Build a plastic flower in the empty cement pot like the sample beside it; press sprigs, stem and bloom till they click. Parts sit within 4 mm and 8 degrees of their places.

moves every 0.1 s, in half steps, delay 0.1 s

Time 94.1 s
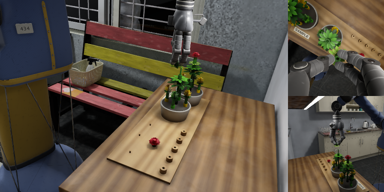C527 R535571469501600500510500400002t500486676i515512678m485508677e427461441

R523498536
R529502545
R526506543
R516512526
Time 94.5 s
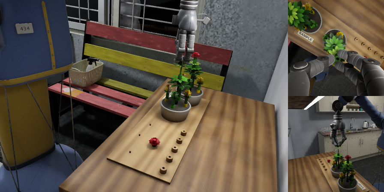C527 R540572477500600500510500400002t500486676i515512678m485508677e431463447

R506520509
R500528500
R497534500
R496532502
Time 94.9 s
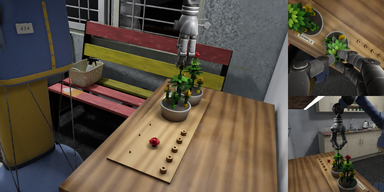C527 R542578478500600500510500400002t500486676i515512677m485508677e435466448

R499526502500498500500
R499512502
hold
hold
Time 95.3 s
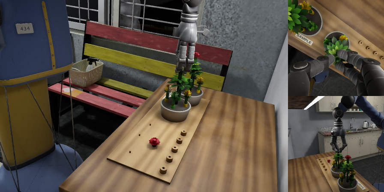C527 R542583479500600500511500401002t500486676i515512677m485508677e436469447

hold
R499498502
Rt500501500i500498500m500499500
Rt500501500i500499500m500499500
Rt500498500i500502500m500502500
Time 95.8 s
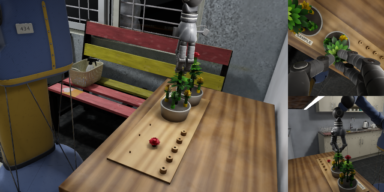C527 R542582479500600500510500401002t500485676i515512678m485508677e436469447

Rt500497500i500503500m500503500
Rt500496500i500505500m500505500
Rt500493500i500508500m500511500
Rt500495500i500507500m500511501
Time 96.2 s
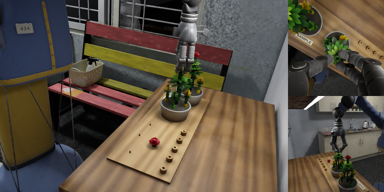C527 R542582479500600500510500401009t500482677i515516678m485511677e436469447

Ri500504500
Rm500504501
hold
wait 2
R493480500t500491500i500509500m500509500
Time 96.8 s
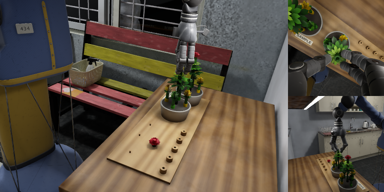C527 R542582478500600500510500401020t500478677i515521678m485521678e436469447

R483468493t500487500i500513500m500513500
R458486477t500488500m500512500
R435516460
R430536447
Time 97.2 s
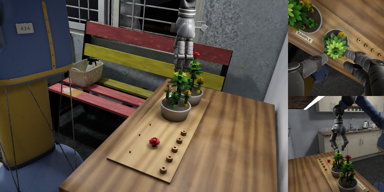C527 R537579476500600500510499401041t500467677i515531678m485531678e432465443

R434546438
R444552435
R452556433500502500500
R460558429
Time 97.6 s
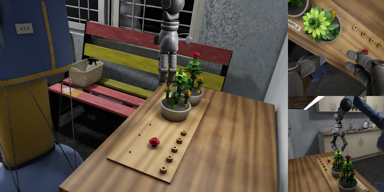C527 R523589462501600500511500401046t500465677i515534678m485534678e422467426

R465562428
R471562427
R474562427
R485562428
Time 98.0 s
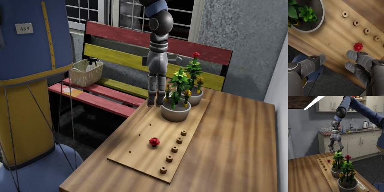C527 R515603446501600500510500400046t500465677i515534678m485534678e417474412

R501562430
R518554441
R527542455
R527526473e523524506
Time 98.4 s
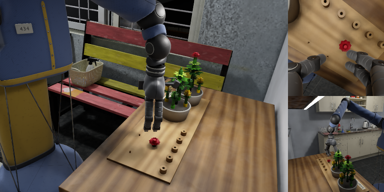C527 R515617430501600500510500400046t500465677i515534678m485534678e417483405

R519512487
R508502496
hold
hold
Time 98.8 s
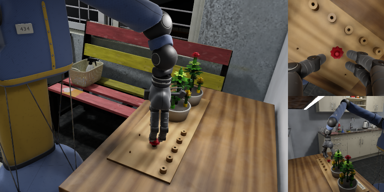C527 R519622425501600500510500400046t500465677i515534678m485534678e420486406

hold
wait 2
R502496504
hold
hold
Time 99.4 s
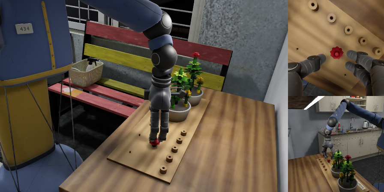C527 R519621425501600500510500400046t500465677i515534678m485534678e420486406

hold
R500510503
R500524503
R500528503
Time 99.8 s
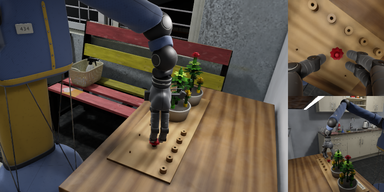C527 R520623425501600500510500400046t500465677i515534678m485534678e420486406

R500524503
R498518503
R498512503
R500506503
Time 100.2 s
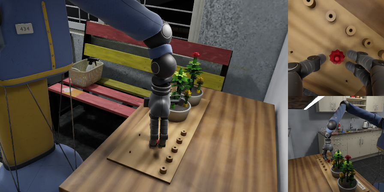C527 R520629425501600500510500400046t500465677i515534678m485534678e422490406

hold
hold
Rt500504500i500496500m500496500
Rt500505500m500495500
Rt500505500i500496500m500495500
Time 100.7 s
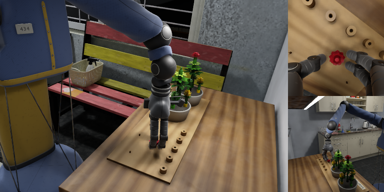C527 R520629425501600500510500400043t500466677i515532678m485532678e422491406

Rt500505500i500496500m500495500
Rt500505500i500496500m500495500
Rt500505500i500496500m500495500
Rt500505500i500496500m500495500
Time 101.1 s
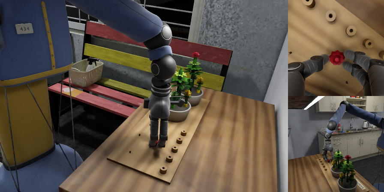C527 R520629425501600500510500400032t500472677i515528678m485527678e422491406

Rt500499500i500496500m500500499
Rt500502499i500499500m500498499
Rt500507497i500496498m500494498
Rt500513496i500494498m500491498
Rt500510497m500493498
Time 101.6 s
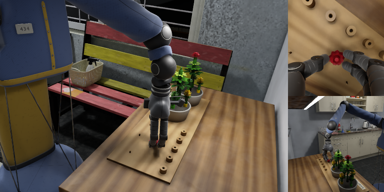C527 R520629425501600500510500400030t500473676i515526678m485526678e422491406

hold
Rt500507498m500493498
hold
Rm500493498
hold
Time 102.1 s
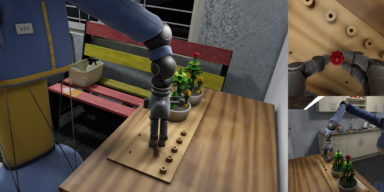C527 R520629425501600500510500400026t500476676i515524677m485525678e422491406

R499494502
R499478502
R501460506
R504448515
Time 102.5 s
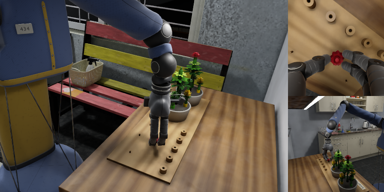C527 R520626425501600500510500400025t500476676i515524677m485524678e422490406

R509444529
R516434546
R521428560
R524426566
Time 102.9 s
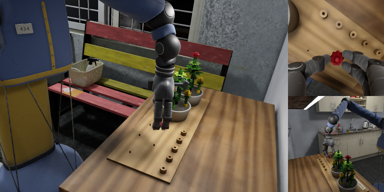C527 R522613433501600500510500400025t500476676i515524677m485524678e421483410

R521426567
R522426568
R522426565
R522424568t500508498i500495499m500493499
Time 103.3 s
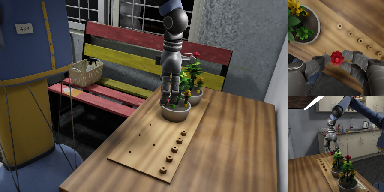C527 R527597447501600500510500400025t500476676i515524677m485524678e423474420

R524424566
R524426566m500492498
R522430562i500494499
R518438557
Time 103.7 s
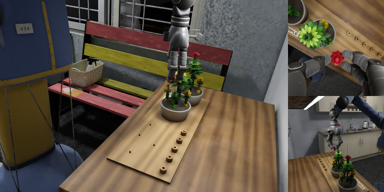C527 R533581461501600500510500400025t500477676i515524678m485524678e426467431

R515448548
R511464533
R506478519
R501490508
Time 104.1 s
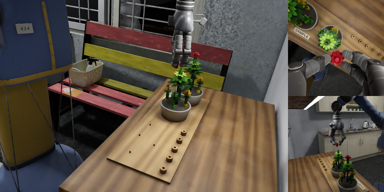C527 R536571470501600500510500400025t500476676i515524678m485524678e428462441

hold
hold
hold
hold
hold
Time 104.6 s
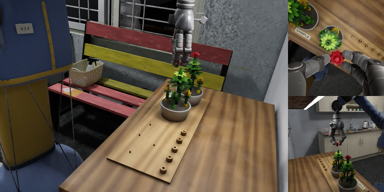C527 R536571471501600500510500400027t500475677i515524678m485525678e428462442

hold
R509498514
R521498530
R526500539
R526504536
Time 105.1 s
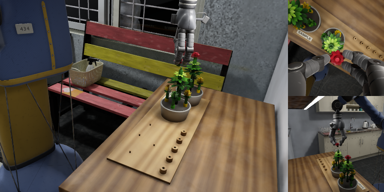C527 R539571474501600500510500400027t500475677i515524678m485525678e430462444

R517508524
R507510510
R500506503
hold
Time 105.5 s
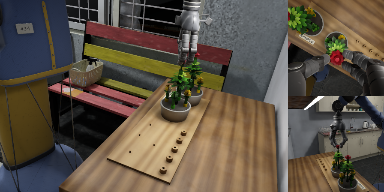C527 R543573478500600500510500400028t500475677i515524678m485525678e434465449

hold
hold
R499500502t500514495i500491496m500488496
R499504502t500516494i500489496m500487496
R499508502
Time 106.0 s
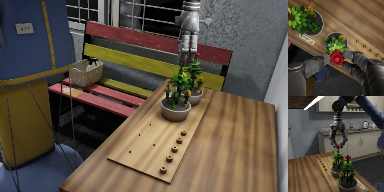C527 R542573478501600500510500400027t500475677i515524678m485525678e434465449

R499508502
R499510502t500517494i500488496m500486496
R499510502
R499510502
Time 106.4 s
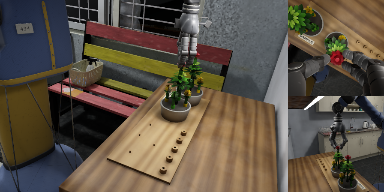C527 R543575478501600500510500400027t500475676i515524678m485525678e435466448

R499510502
R499514502t500519493i500487495m500484495
R499518502t500521492i500485495m500482494
R499522502t500522492i500484495
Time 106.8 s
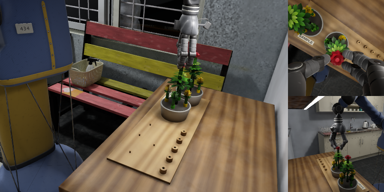C527 R542576478501600500510500400027t500475676i515524677m485525678e435467448

R499526502t500522491
R500526500
hold
hold
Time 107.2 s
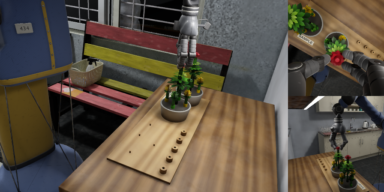C527 R542577478501600500509500400026t500475676i515524677m485524677e435467447

hold
R499512502t500511497i500492498m500491498
R499502502t500501500i500500501m500499500
R499502502t500499500i500501500m500501500
R498502503t500498500i500503500m500503500
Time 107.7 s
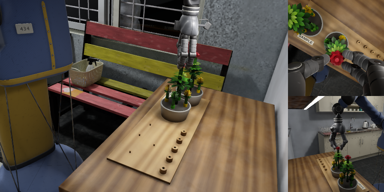C527 R543577478501600500510500400028t500473676i515524677m485525678e435467448

Rt500497500i500504500m500504500
Ri500504500m500504500
Rt500498499i500503500
Rt500498500m500502500
R499494502t500496500i500504500m500504500
